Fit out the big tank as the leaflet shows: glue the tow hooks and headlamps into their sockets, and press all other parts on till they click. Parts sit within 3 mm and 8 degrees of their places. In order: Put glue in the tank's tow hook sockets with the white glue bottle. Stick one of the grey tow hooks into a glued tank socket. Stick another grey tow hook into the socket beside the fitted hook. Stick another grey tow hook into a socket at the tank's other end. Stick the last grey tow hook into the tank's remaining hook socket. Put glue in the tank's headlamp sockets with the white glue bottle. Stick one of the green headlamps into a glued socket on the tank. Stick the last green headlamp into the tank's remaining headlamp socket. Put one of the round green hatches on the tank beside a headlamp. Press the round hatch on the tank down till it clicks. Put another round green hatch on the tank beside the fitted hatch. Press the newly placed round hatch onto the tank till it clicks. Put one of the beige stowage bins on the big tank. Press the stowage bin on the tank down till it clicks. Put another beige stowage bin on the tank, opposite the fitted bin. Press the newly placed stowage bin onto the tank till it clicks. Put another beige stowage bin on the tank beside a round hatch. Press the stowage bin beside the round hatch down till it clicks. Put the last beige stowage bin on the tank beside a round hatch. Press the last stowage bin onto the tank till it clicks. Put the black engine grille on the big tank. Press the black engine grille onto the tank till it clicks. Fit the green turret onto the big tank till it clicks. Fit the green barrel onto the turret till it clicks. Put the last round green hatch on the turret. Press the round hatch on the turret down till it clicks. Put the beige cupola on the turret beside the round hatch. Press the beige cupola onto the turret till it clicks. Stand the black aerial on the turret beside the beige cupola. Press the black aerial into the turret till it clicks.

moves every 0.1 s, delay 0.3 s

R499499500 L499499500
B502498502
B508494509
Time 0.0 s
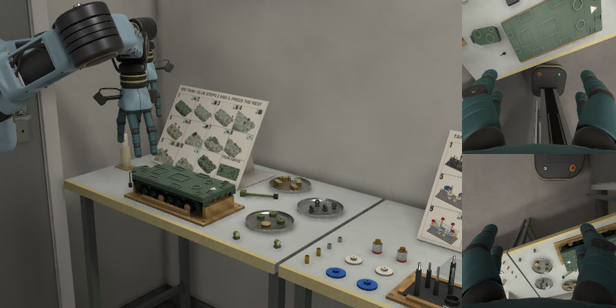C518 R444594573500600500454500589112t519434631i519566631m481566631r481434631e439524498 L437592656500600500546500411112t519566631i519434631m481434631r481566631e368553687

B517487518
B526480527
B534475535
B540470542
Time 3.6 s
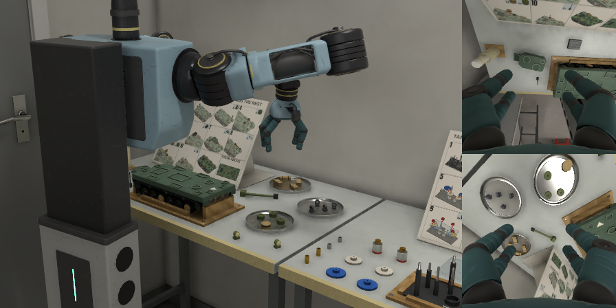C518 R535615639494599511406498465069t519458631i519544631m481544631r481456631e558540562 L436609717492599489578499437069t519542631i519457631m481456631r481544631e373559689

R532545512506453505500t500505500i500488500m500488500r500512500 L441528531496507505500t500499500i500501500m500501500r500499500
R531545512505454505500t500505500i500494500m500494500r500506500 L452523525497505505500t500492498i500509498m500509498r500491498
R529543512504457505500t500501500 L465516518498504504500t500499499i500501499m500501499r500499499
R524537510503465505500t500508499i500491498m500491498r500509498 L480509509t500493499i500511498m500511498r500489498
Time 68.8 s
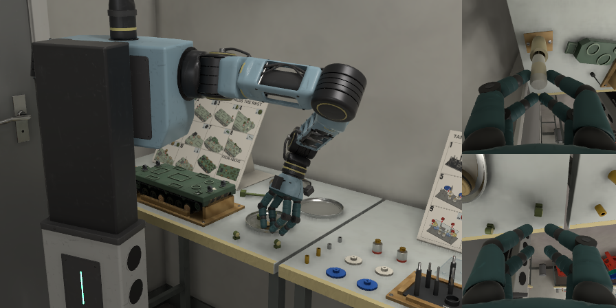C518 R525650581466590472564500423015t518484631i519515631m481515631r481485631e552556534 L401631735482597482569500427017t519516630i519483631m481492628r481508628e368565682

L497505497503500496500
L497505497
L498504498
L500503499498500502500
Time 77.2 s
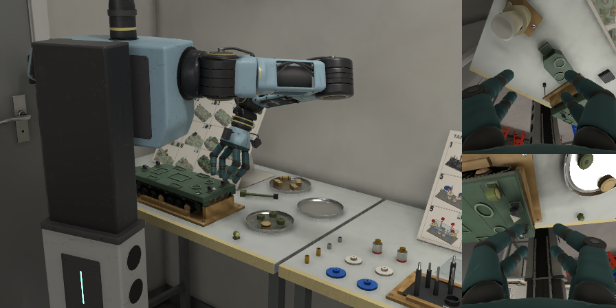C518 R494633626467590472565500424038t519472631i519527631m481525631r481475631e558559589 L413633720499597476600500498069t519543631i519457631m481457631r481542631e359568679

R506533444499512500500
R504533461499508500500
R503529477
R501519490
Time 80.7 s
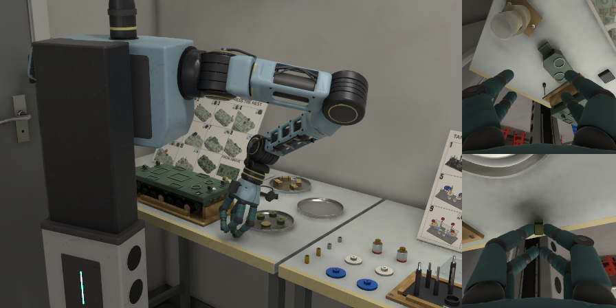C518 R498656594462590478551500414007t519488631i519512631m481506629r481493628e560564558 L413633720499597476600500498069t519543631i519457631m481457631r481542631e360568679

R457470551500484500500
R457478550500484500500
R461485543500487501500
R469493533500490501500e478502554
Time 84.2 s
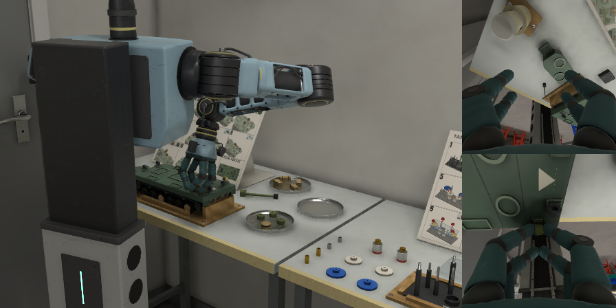C518 R473640624476592468577498436007t519488631i519512631m481506629r481493628e550567606 L413633720499597476600500498069t519543631i519457631m481457631r481542631e360568679

hold
R500502499t500504499i500493497m500498499r500502499
Rt500501500i500498499m500499500r500501500
Rt500499500i500501500m500501500r500499500
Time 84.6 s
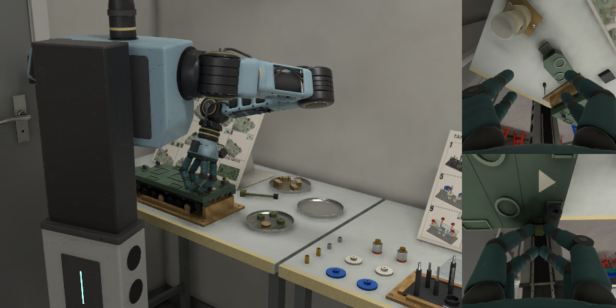C518 R473640624474590466577498436007t519488630i519512631m481506629r481493628e550568605 L412633720499597476600500498069t519543631i519457631m481457631r481542631e360568679

Rt500497500i500503500m500503500r500497500
Rt500495500i500505500m500505500r500495500
R500497499t500493500i500506500m500508501r500492501
R501483499t500492501m500509502r500492502
R506470498500501500500t500495501i500502500r500494502
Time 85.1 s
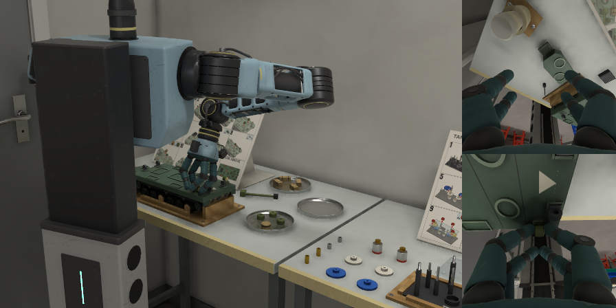C518 R473640624474590466577498436010t518487630i519514631m481508629r481492629e550568605 L413633720499597476600500498069t519543631i519457631m481457631r481542631e360568679

R528472494500504500500t500499500m500505501r500496501
R553485490500507500500t500501500r500497501
R572502486500510501500
R578513485500511501500t500501500
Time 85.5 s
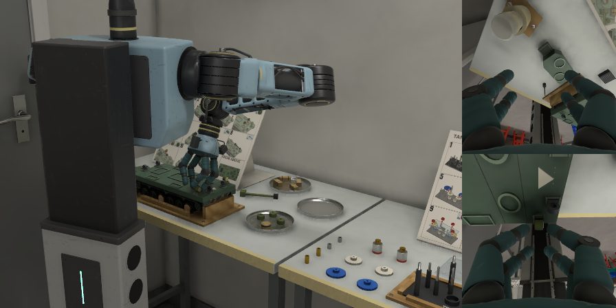C518 R474636624474590466576498435023t518479631i519519631m481516630r481484630e551566604 L413633720499597476600500498069t519543631i519457631m481457631r481542631e360568679

R579520484500511501500
R577524485500510500500
R573528486500509500500
R567530487500509499500
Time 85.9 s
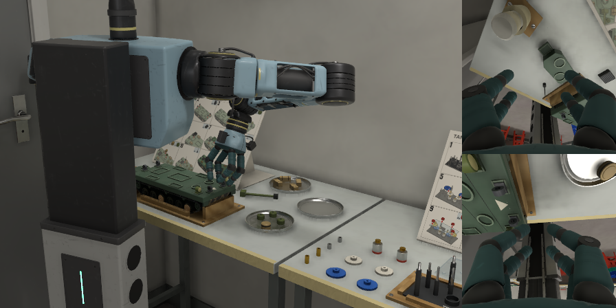C518 R495634621469590470569500428022t518480631i519519631m481519631r481481631e560562582 L413633720499597476600500498069t519543631i519457631m481457631r481542631e359568679

R552529489500507499500
R535525492500505499500
R518516495e500500502
R508508498
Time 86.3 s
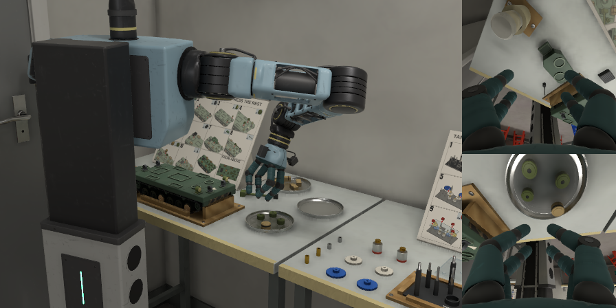C518 R520643617464590474560501420022t518481631i519519631m481519631r481481631e561561565 L413633720499597476600500498069t519543631i519457631m481457631r481542631e360568679

hold
R500500499
hold
R499501499t500495500i500505500m500505500r500495500
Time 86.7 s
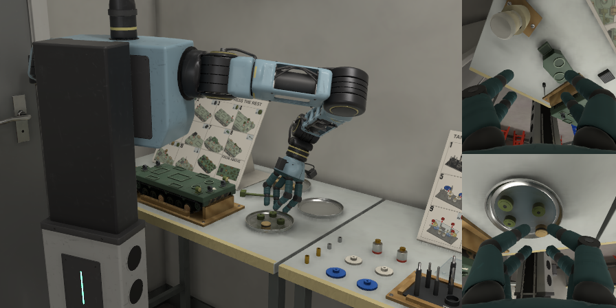C518 R529650615463590475556500417022t518481631i519519631m481519631r481481631e561561563 L413632720499597476600500498069t519543631i519457631m481457631r481542631e360568679

R499510500
R499519500
R499523500
R499520499
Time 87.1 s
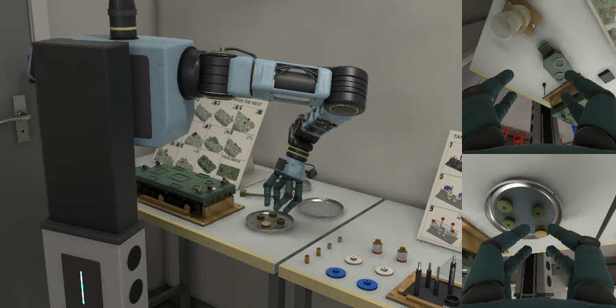C518 R529650615464590475556500417024t518480631i519520631m481520631r481480631e561561563 L413633720499597476600500498069t519543631i519457631m481457631r481542631e360568679

R499512499
hold
hold
hold
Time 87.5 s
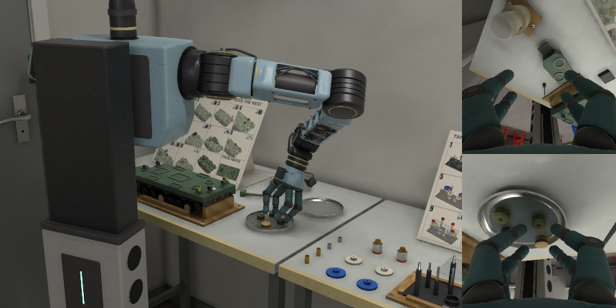C518 R529657615464590475556500417032t518476631i519524631m481524631r481476631e561564567 L413633720499597476600500498069t519543631i519457631m481457631r481542631e360568679

hold
hold
R499499500
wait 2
R499500500t500505500i500495500m500496500r500505500
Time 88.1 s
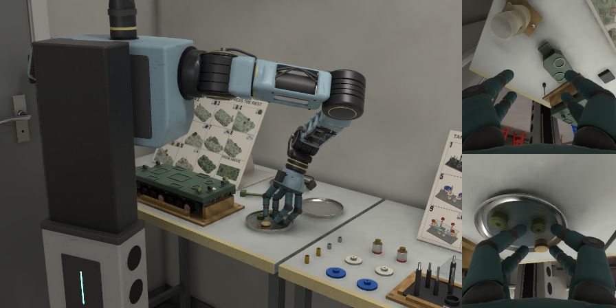C518 R529658615464590475556500417032t518476631i519524631m481524631r481476631e561564567 L413633720499597476600500498069t519543631i519457631m481457631r481542631e360568679

R499501500
Rt500505500m500496500r500505500
Rt500505500i500495500m500496500r500505500
Rm500496500
Rt500501500i500499500m500499500r500502500
Rt500503499i500494498m500495499r500505498
